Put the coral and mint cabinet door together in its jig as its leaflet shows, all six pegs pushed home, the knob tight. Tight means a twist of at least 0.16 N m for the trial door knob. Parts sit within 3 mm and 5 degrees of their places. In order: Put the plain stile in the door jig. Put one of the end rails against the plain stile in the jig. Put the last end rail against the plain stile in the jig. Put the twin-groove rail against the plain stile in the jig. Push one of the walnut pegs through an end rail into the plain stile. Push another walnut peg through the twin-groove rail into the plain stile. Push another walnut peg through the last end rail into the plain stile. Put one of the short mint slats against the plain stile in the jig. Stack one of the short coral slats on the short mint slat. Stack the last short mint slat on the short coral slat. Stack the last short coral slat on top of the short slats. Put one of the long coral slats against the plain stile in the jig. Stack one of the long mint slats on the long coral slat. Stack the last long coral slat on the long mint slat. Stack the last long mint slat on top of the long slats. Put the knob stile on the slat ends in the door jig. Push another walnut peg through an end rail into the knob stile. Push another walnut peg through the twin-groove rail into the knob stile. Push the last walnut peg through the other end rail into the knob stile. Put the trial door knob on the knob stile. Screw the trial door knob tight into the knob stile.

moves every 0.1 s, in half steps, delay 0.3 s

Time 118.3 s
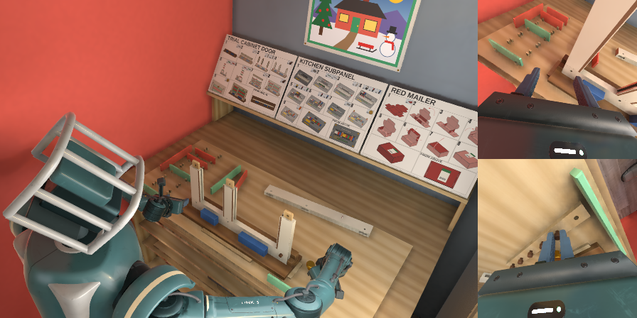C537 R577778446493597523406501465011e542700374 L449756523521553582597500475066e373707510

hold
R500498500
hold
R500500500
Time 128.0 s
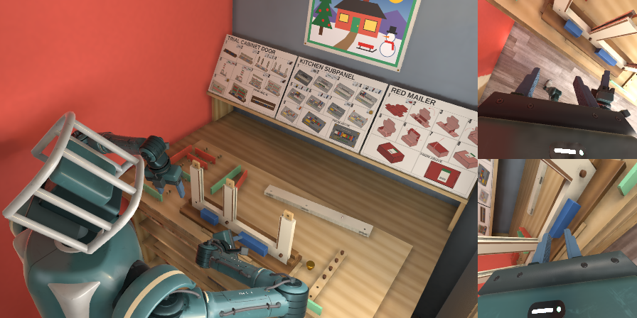C537 R513759471547557567522566428027e538707383 L451719490515597519595491469066e379687512

R543500475503520530500
R544502478503520530500e509482455
R547502477501520530500
R546502478501522530500
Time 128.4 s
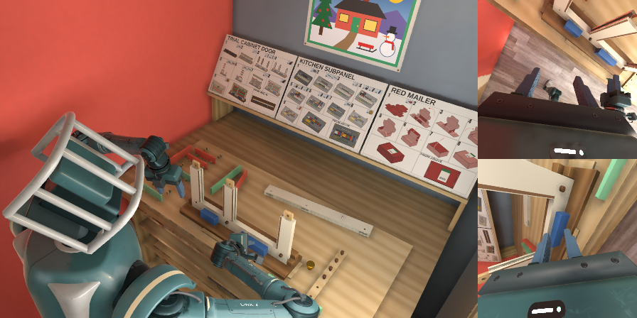C537 R524759465542566562491571430027e541705371 L451719490515597519595491469066e379687512

R546502480501522530500
R545504482500522527500
R544504484500524527500
R546506485500524527500
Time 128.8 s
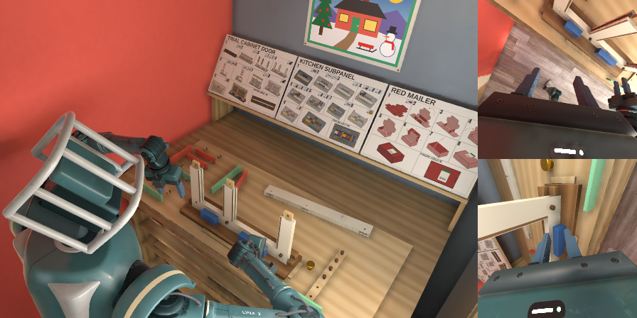C537 R532759461536573558468568434027e542702362 L451719490515597519595491469066e379687512

R548506485500524527500
R548506487498526527500
R548508487498526527500
R547510489497526524500
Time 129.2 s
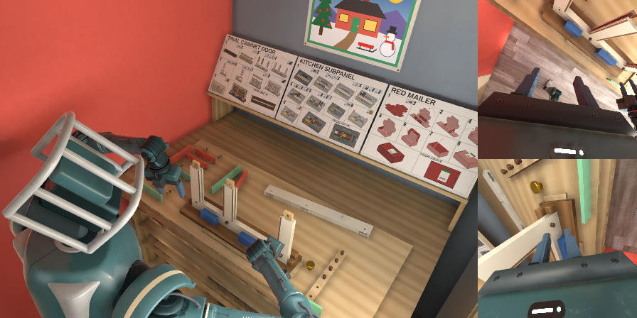C537 R542760457530580552443559443027e542700357 L451719490515597519595491469066e379687512

R548510492497528524500
R548508494497528524500
R548508494497526524500
R547510495495528524500
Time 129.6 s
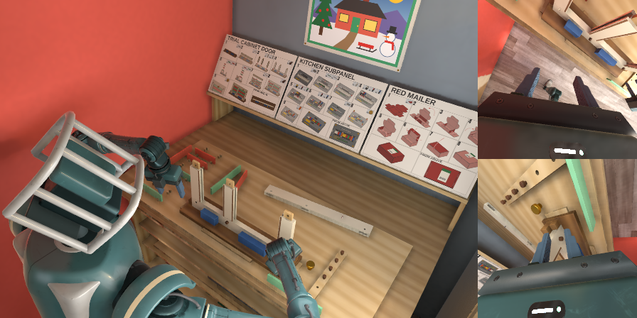C537 R553762455525586546423546456027e542700356 L451719490515597519595491469066e379687512

R547512495495528524500
R547512497494528521500
R549512498494530521500e501500532
R548512500494530519500e500498534
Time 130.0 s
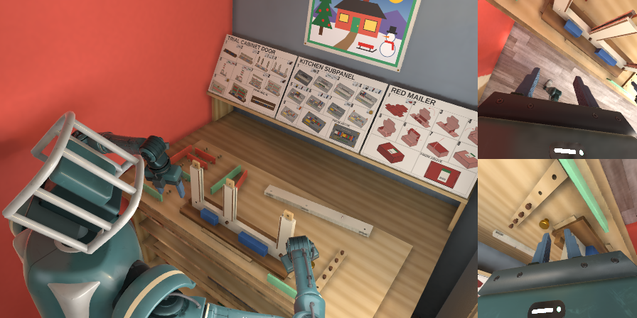C537 R564764453516591538407527475027e542700359 L451719490515597519595491469066e379687512

R548514502492530519500
R547514504492530519500
R546514506492530519500
R543514504491528516500
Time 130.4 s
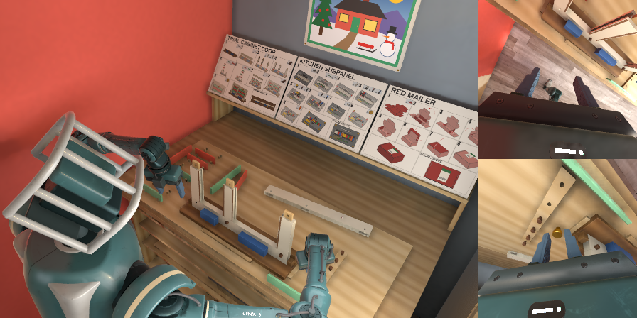C537 R573767453511594531401514493027e542701367 L451719490515597519595491469066e379687512

R536510507492524514500
R522506504496516507500
hold
hold
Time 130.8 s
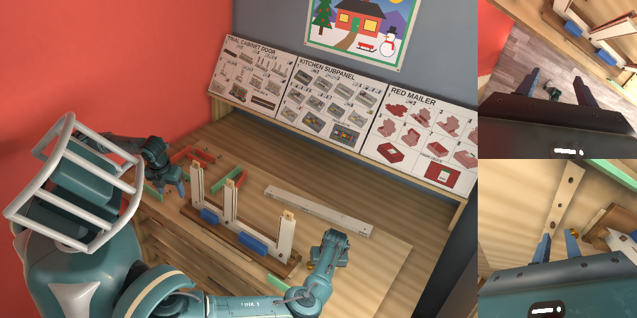C537 R582770454504597525401501513027e540702378 L451719490515597519595491469066e379687512

hold
hold
hold
R500520500
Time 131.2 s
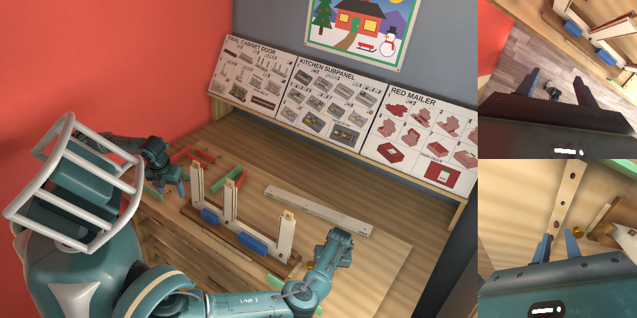C537 R583770454504597524401500516027e540703380 L451719490515597519595491469066e379687512

R499540502500502500500
R499548502 L500500500
R499542502
R500524500
hold
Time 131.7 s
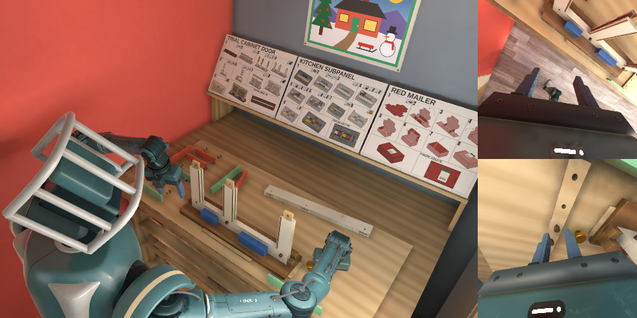C537 R583777454504597524401500517027e539706382 L451719490515597519595491469066e379687512

hold
R500500500500500500473
hold
hold
hold
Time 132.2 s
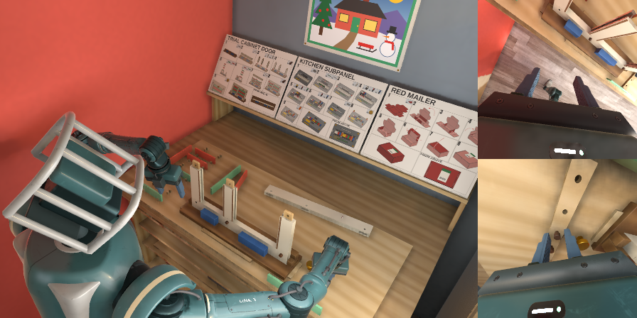C537 R583780454504597524401500517027e538707382 L451719490515597519595491469066e379687512

hold
hold
R500498500
R500488500
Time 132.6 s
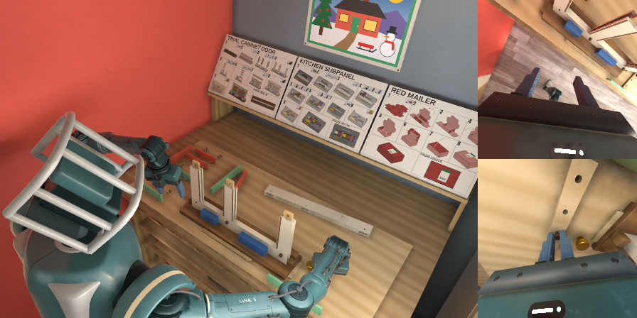C537 R583780454504597524401500517011e538707382 L451719490515597519595491469066e379687512

R500474500
R500460500
R501456498
R501470498
hold
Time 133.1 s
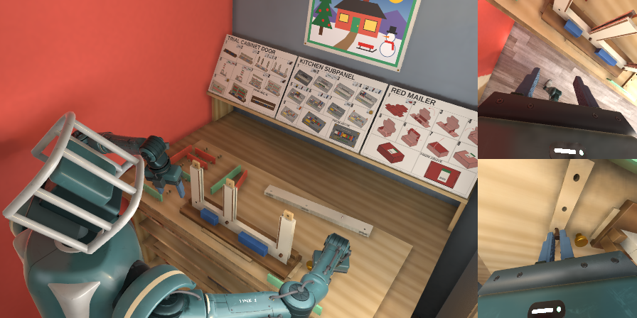C537 R583775455504597524401500517011e539705381 L451719490515597519595491469066e379687512

hold
hold
R488470484e512478468
R473442465
R457440441
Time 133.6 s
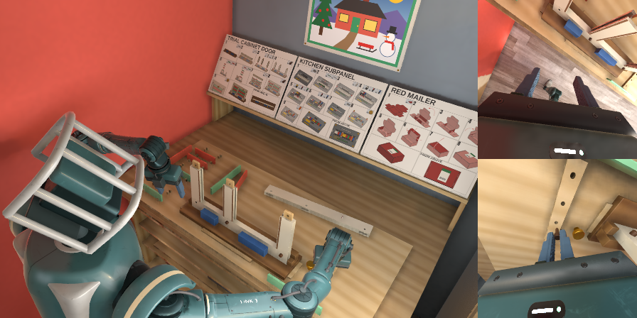C537 R583771454504597524401500517011e540704380 L451719490515597519595491469066e379687512

R445456427
R443474426
R449486434
R468496461
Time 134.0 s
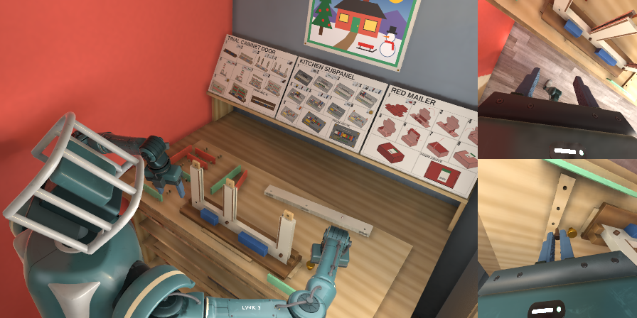C537 R575760444505597524401501517011e543697362 L451719490515597519595491469066e379687512

R488500486
hold
hold
hold
